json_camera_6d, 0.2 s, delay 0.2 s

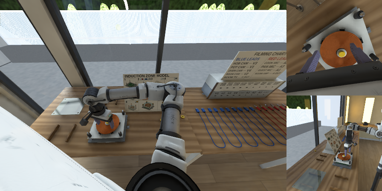R -226 172 572, 0 75 66, -96 -18 21, 84. Base. Camera 629, 0 -73 -68
{"arm": {"position": [-0.226, 0.172, 0.572], "rotation": [-0.279, 0.632, -0.723, -0.960, -0.183, 0.210], "gripper": 0.084}, "base": [0.000, 0.000, 0.000]}

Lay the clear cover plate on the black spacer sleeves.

{"arm": {"position": [-0.323, 0.146, 0.599], "rotation": [-0.601, 0.706, -0.375, -0.799, -0.541, 0.262], "gripper": 0.105}, "base": [0.000, 0.000, 0.000]}
